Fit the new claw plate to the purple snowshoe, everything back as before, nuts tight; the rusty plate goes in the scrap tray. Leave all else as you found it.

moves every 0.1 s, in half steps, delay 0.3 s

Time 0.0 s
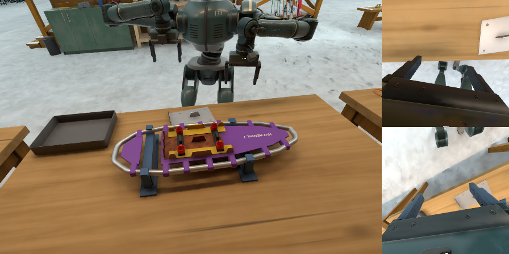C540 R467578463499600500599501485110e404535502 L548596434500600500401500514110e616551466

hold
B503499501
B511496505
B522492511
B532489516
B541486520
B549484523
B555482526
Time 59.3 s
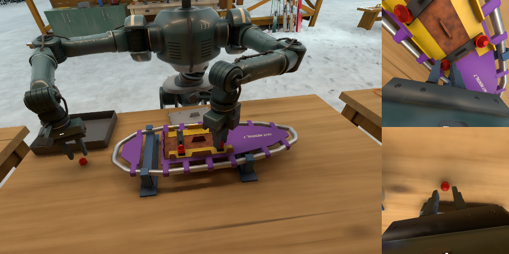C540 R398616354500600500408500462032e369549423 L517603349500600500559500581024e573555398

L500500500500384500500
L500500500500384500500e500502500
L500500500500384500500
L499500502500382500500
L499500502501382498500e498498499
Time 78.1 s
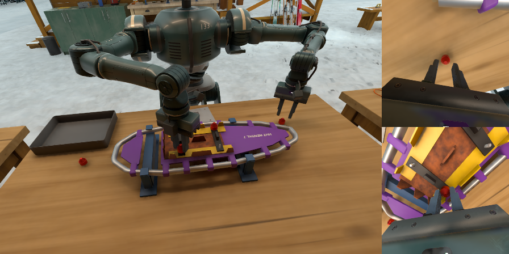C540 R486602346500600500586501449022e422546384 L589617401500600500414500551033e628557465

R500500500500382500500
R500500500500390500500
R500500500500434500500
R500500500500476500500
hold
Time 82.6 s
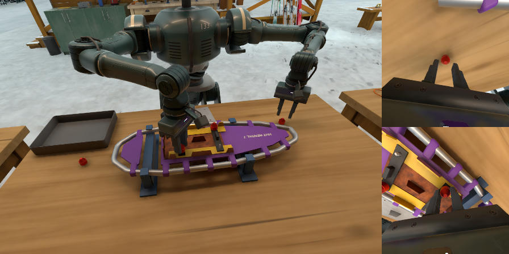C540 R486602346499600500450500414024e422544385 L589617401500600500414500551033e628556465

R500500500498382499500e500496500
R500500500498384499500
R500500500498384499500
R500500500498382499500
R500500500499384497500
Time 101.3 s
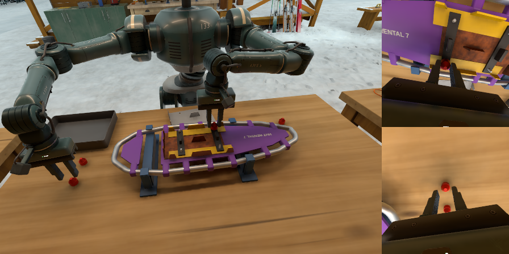C540 R400616334500600500403500476031e381551406 L514603371500600500402500481023e582559402

L500500500500384500500
L500500500500382500500
L498500499500390500500
L498500499500432500500
L498500499500478500500
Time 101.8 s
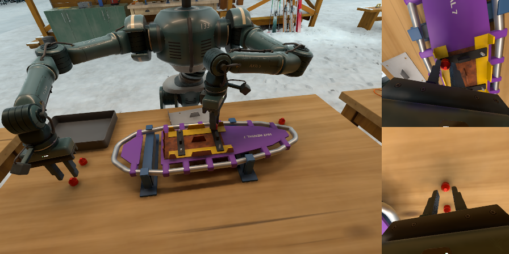C540 R400616334500600500403500476031e381551406 L514603371500600500474500403023e582561402

hold
hold
L500500500500550500510e504492501
L500500500500600500505
L500500500500616500500
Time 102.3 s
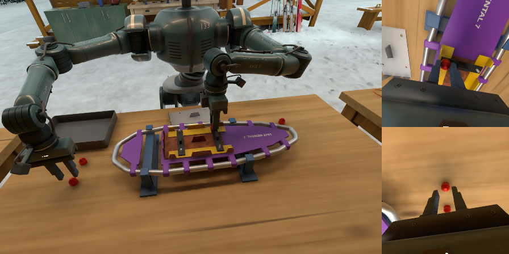C540 R400616334500600500403500476031e381551406 L514603371500600500515500401023e581562402

L500500500502616501500
L500500500502618501500e501488498
L500500500500618500500
L500500500500616500500
L500500500502616501500
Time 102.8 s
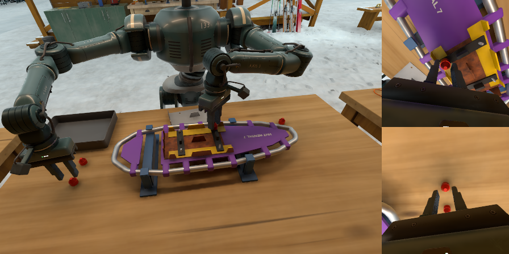C540 R400616334500600500403500476031e381551406 L514603371500600500439500421028e582561402

L500500500502616501500
L500500500500618500500e502494501
L500500500500618500500
L500500500500618500500
L500502500502618501500e502494501
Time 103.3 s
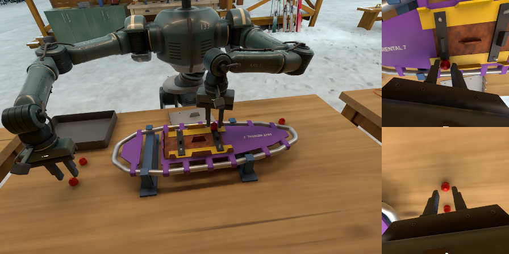C540 R400616334500600500403500476031e381552406 L514603371500600500402500521028e582559402

L500500500502618501500
L500500500500616500500
L500500500500616500500
L500500500500618500500e502494501
L500500500500616500500
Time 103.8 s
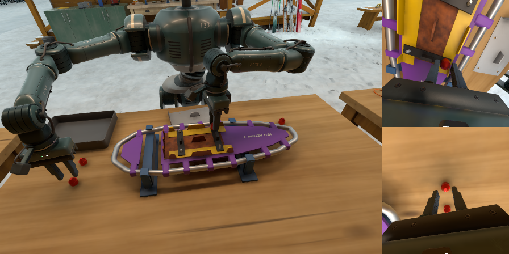C540 R400616334500600500403500476031e381551406 L514603371500600500488500599028e582558402

L500500500500616500500
L500502500502618501500
L500500500502618501500
L499500502500616500500e504494501
L500500500499618502500
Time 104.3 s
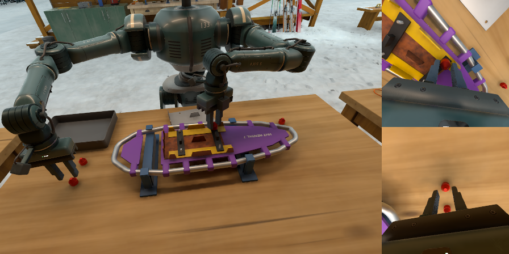C540 R400616334500600500403500476031e381551406 L514603371500600500584500554028e582557402

L500500500500602500472
L500500500500518500500
L498500499500428500500e502498501
L498500499500390500500
L498500499498384499500
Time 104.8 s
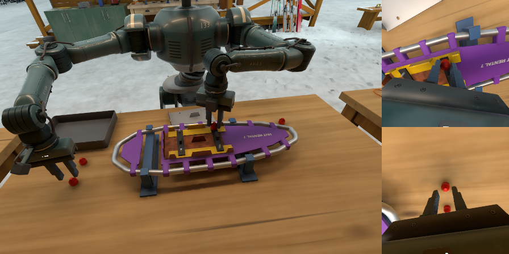C540 R400616334500600500403500476031e381551406 L514603371500600500592500461024e583556402

L500500500498382499500
L500500500500382500500e502500501
L500500500500382500500
L500500500500382500500
L500500500498384499500
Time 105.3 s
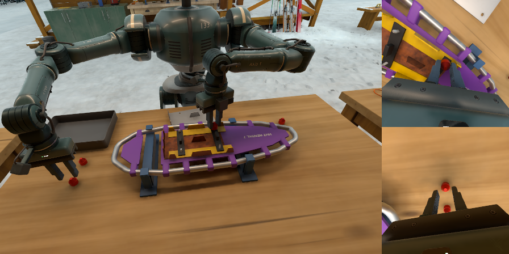C540 R400616334500600500403500476031e381551406 L514603371500600500580500560023e582557402

L500500500498384499500e500500500
L500500500500382500500
L500498500500382500500
L502498501500384500500
L500498500500384500500e502498501
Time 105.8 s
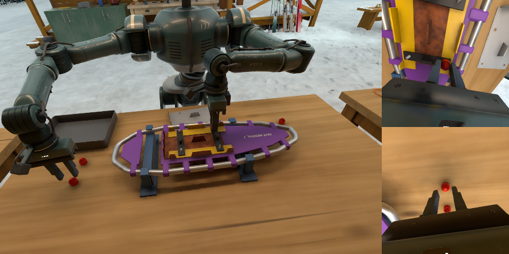C540 R400616334500600500403500476031e381551406 L514603371500600500481500598023e582558402

L499498502500384500500
L499498502500384500500
L499498502500382500500
L499498502500382500500
L499498502500384500500
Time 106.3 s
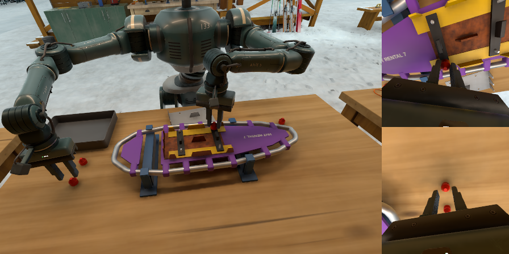C540 R400616334500600500403500476031e381551406 L514603371500600500403500526023e582558402

L499498502500384500500e498500499
L499498502500382500500
L497498501500382500500
L497498501500384500500
L497498501500390500500e498502499
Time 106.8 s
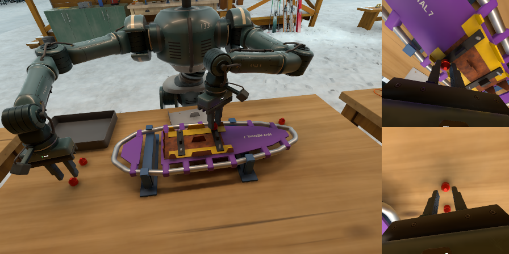C540 R400616334500600500403500476031e381551406 L515603371500600500435500424023e582560402

L498498499500432500500
L498498499500476500500
hold
hold
L498500499499548502510
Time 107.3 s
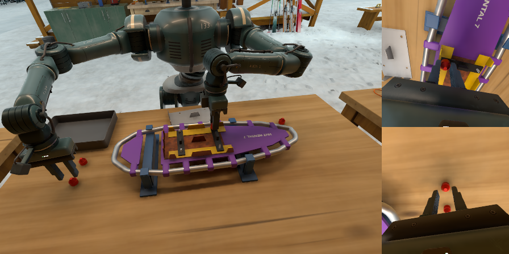C540 R400616334500600500403500476031e381551406 L515603371500600500514500401023e582561402

L498500499499594502505
L500500500500608500500
L500500500500608500500e501488498
L500500500502608501500
L500498500502608501500
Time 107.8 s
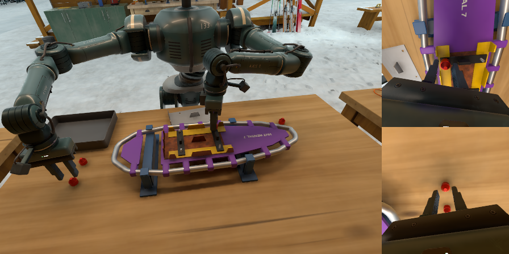C540 R400616334500600500403500476031e381551406 L514603371500600500471500404028e582561402

L500498500500608500500
L500500500500610500500
L500502500500608500500e502490501
L500502500500608500500
L500500500500608500500
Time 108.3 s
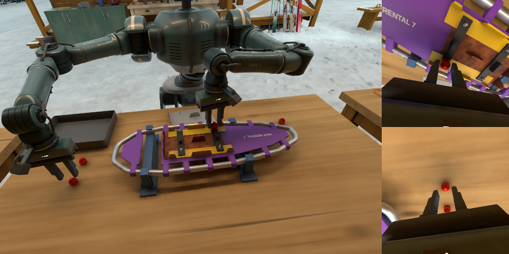C540 R400616334500600500403500476031e381552406 L514603371500600500403500477028e582560402

L500500500502608501500
L500500500502608501500
L500500500500610500500e502494501
L500500500500610500500
L500500500500608500500
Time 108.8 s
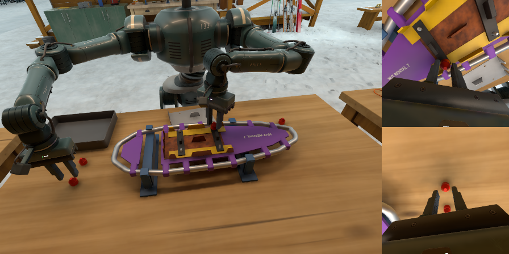C540 R400616334500600500403500476031e381551406 L514603371500600500431500572028e582558402

L500502500500608500500
L500500500500610500500e504494501
L500500500500608500500
L500500500500608500500
L500500500500608500500
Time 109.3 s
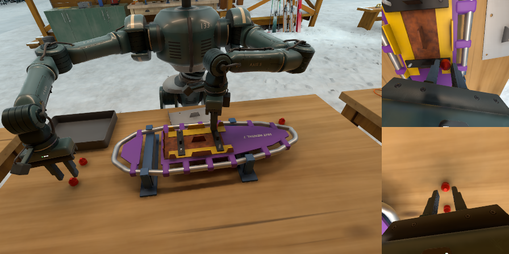C540 R400616334500600500403500476031e381551406 L514603371500600500517500598028e582558402

L500500500500608500500
L500500500500610500500e502494501
L500500500502608501500
L500500500502608501500
L500500500500608500500
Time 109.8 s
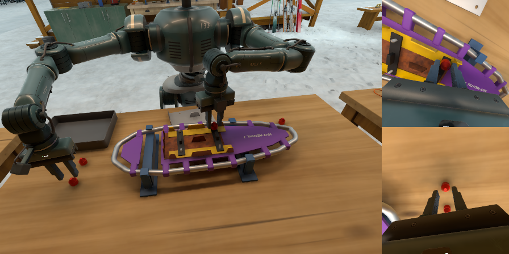C540 R400616334500600500403500476031e381551406 L514603371500600500597500524028e582557402

L500500500500608500500e504494501
L500500500500594500472
L500500500500514500500
L500500500500428500500
L500500500500390500500
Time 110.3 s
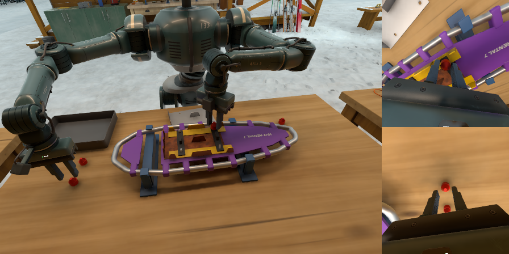C540 R400616334500600500403500476031e381551406 L514603371500600500572500430026e582556402

L500500500500384500500e502498501
L500500500498382499500
L500500500498382499500
L500500500500384500500
L500500500500384500500
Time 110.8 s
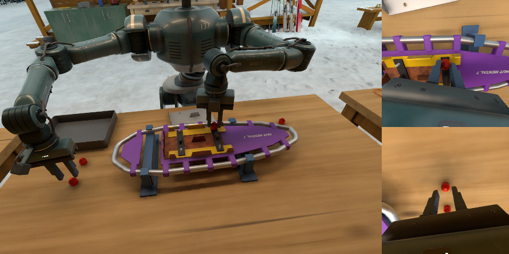C540 R400616334500600500403500476031e381551406 L514603371500600500600500496022e582556402

L500500500498382499500e500498500
L500500500498382499500
L500500500500384500500
L500500500500384500500
L500500500500382500500e500500500
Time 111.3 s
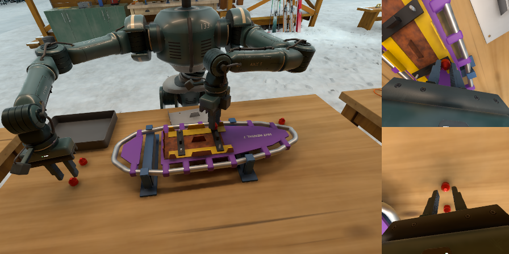C540 R400616334500600500403500476031e381551406 L514603371500600500546500589022e583557402

L500500500500382500500
L500500500501382498500
L500500500501382498500
L500500500498384499500
L500500500498384499500e502498501
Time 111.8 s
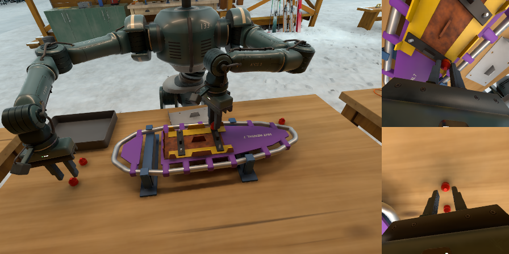C540 R400616334500600500403500476031e381551406 L514603371500600500440500580022e583558402

L500500500500382500500
L500500500501382498500
L500500500501384498500
L500500500498384499500
L500500500498382499500e500500500
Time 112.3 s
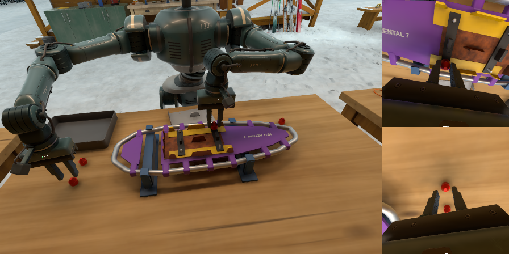C540 R400616334500600500403500476031e381551406 L514603371499600500402500481022e582559402

L500500500500382500500
L500500500500384500500
L500500500501392498500
L500500500500432500500
L500500500500476500500
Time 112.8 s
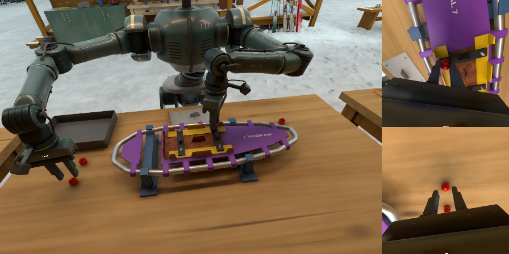C540 R400616334500600500403500476031e381551406 L514603371500600500474500403022e582560402

hold
hold
L500500500500550500510
L500500500500600500506e501486498
L500500500500616500500
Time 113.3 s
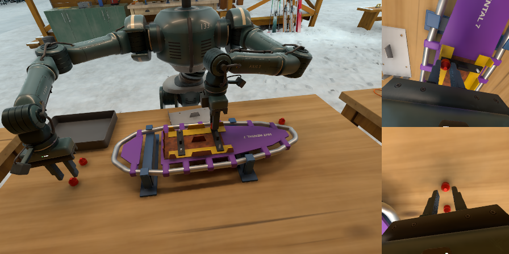C540 R400616334500600500403500476031e381551406 L514603371500600500515500401022e582562402

L500500500500618500500
L500500500500616500500
L500500500500616500500
L500500500502618501500e502492501
L500500500502618501500
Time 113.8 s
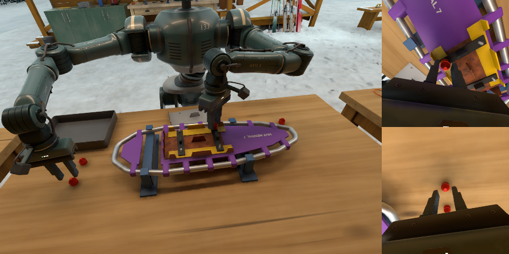C540 R400616334500600500403500476031e381552406 L514603371500600500430500429028e582560402

L500500500500616500500
L500502500500618500500
L500500500500618500500e502494501
L500500500500616500500
L500500500500616500500
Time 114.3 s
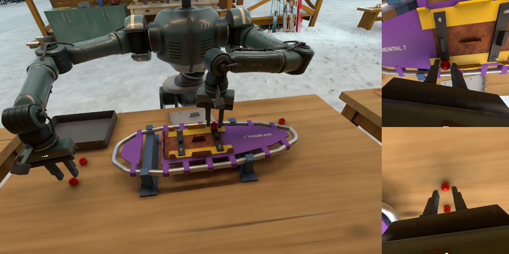C540 R400616334500600500403500476031e381551406 L514603371500600500405500532028e582559402

L500500500500618500500
L500500500500618500500e502492501
L500500500500616500500
L499500502500616500500
L500502500502618501500
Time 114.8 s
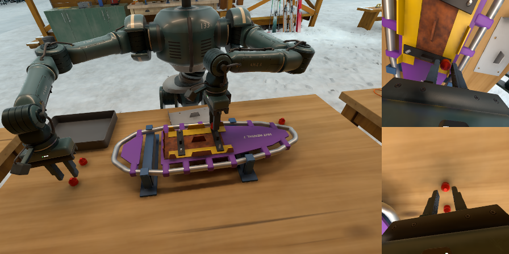C540 R400616334500600500403500476031e381551406 L514603371500600500489500599028e582558402

L500500500500616500500
L500500500500616500500e501492498
Re500502500 L500500500500618500500
L500498500500618500500
R501496498 L500498500500616500500
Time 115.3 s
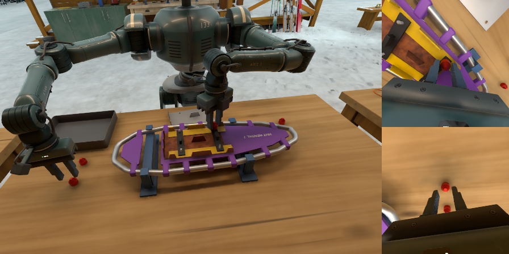C540 R400616334500600500403500476031e381551406 L514603371500600500578500563028e583557402

L500502500500600500472
L500500500500518500500
L500500500500430500500
L500500500500390500500
L500500500500384500500e500502500
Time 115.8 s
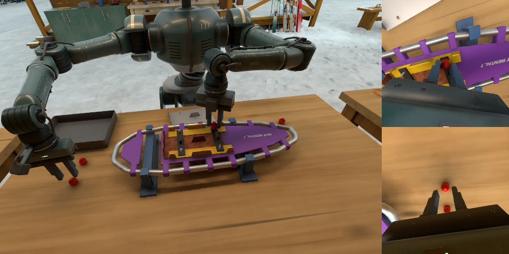C540 R400616334500600500403500476031e382551406 L514603371500600500592500462025e583556402

L500500500500382500500
L500500500498382499500
L500500500498382499500e500500500
L500500500500384500500
L500500500500384500500
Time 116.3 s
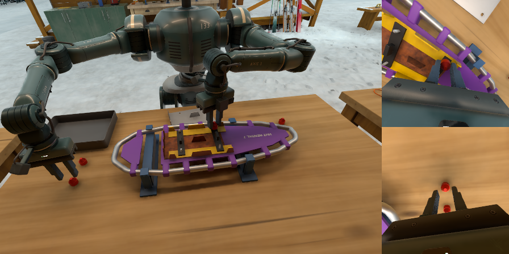C540 R400616334500600500403500476031e382551406 L514603371500600500580500560024e583557402

L500500500500382500500
L500500500500382500500e502498501
L500500500498384499500
L500500500498382499500
L500500500500382500500
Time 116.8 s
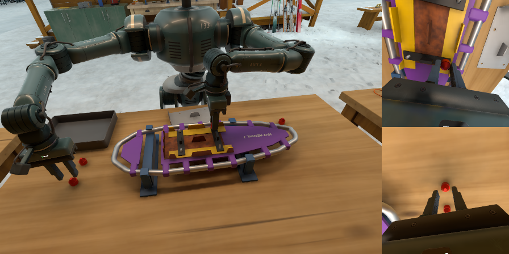C540 R400616334500600500403500476031e382551406 L514603371500600500492500600024e582558402

L500500500500384500500
L500500500501384498500e500500500
L500500500501384498500
L500500500499382497500
L500500500499382497500
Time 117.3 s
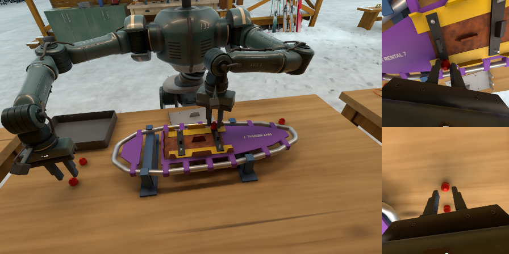C540 R400616334500600500403500476031e382551406 L514603371499600500403499526024e582559402

L500500500500382500500e498502499
L500500500500384500500
L500500500498384499500
L500498500498382499500
L500494500500392500500e500500500
